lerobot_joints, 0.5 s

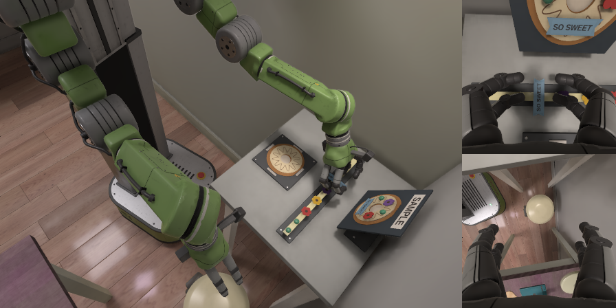R joints 17 -11 65 59 131 140 132, 508 -310 135, 10 5 -99, 93 -37 7, 126, tips 18 -74 147, 18 74 147, -18 74 147, -18 -74 147. L joints -9 15 38 38 23 -71 104, 705 83 51, 50 -13 -86, -25 -97 1, 44, tips 18 30 130, 18 -30 131, -18 -30 131, -18 30 131. Torso joints 746. Base. Camera 596 -430 775, -25 48 -84, 85 53 5
{"right_j1.pos": 17.1, "right_j2.pos": -11.0, "right_j3.pos": 65.1, "right_j4.pos": 59.3, "right_j5.pos": 130.8, "right_j6.pos": 139.6, "right_j7.pos": 132.4, "right_grip.pos": 100, "right_thumb_x.pos": 18.4, "right_thumb_y.pos": -73.8, "right_thumb_z.pos": 146.7, "right_index_x.pos": 18.4, "right_index_y.pos": 73.6, "right_index_z.pos": 146.7, "right_middle_x.pos": -18.4, "right_middle_y.pos": 73.6, "right_middle_z.pos": 146.7, "right_ring_x.pos": -18.4, "right_ring_y.pos": -73.6, "right_ring_z.pos": 146.7, "left_j1.pos": -9.2, "left_j2.pos": 14.6, "left_j3.pos": 38.3, "left_j4.pos": 38.3, "left_j5.pos": 22.8, "left_j6.pos": -70.7, "left_j7.pos": 103.8, "left_grip.pos": 35, "left_thumb_x.pos": 18.4, "left_thumb_y.pos": 30.3, "left_thumb_z.pos": 130.4, "left_index_x.pos": 18.4, "left_index_y.pos": -29.5, "left_index_z.pos": 130.9, "left_middle_x.pos": -18.4, "left_middle_y.pos": -30.2, "left_middle_z.pos": 130.5, "left_ring_x.pos": -18.4, "left_ring_y.pos": 30.5, "left_ring_z.pos": 130.6, "t1.pos": 746.0, "forward.pos": 0.0, "left.pos": 0.0, "turn_left.pos": 0.0}

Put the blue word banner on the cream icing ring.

{"right_j1.pos": 17.1, "right_j2.pos": -10.9, "right_j3.pos": 65.1, "right_j4.pos": 59.2, "right_j5.pos": 130.8, "right_j6.pos": 139.6, "right_j7.pos": 132.4, "right_grip.pos": 100, "right_thumb_x.pos": 18.4, "right_thumb_y.pos": -73.8, "right_thumb_z.pos": 146.7, "right_index_x.pos": 18.4, "right_index_y.pos": 73.6, "right_index_z.pos": 146.7, "right_middle_x.pos": -18.4, "right_middle_y.pos": 73.6, "right_middle_z.pos": 146.7, "right_ring_x.pos": -18.4, "right_ring_y.pos": -73.6, "right_ring_z.pos": 146.7, "left_j1.pos": -9.3, "left_j2.pos": 14.4, "left_j3.pos": 37.5, "left_j4.pos": 38.2, "left_j5.pos": 22.3, "left_j6.pos": -69.3, "left_j7.pos": 103.4, "left_grip.pos": 15, "left_thumb_x.pos": 18.4, "left_thumb_y.pos": 16.8, "left_thumb_z.pos": 130.4, "left_index_x.pos": 18.4, "left_index_y.pos": -15.9, "left_index_z.pos": 130.9, "left_middle_x.pos": -18.4, "left_middle_y.pos": -16.7, "left_middle_z.pos": 130.5, "left_ring_x.pos": -18.4, "left_ring_y.pos": 16.9, "left_ring_z.pos": 130.6, "t1.pos": 746.0, "forward.pos": 0.0, "left.pos": -0.1, "turn_left.pos": 0.0}
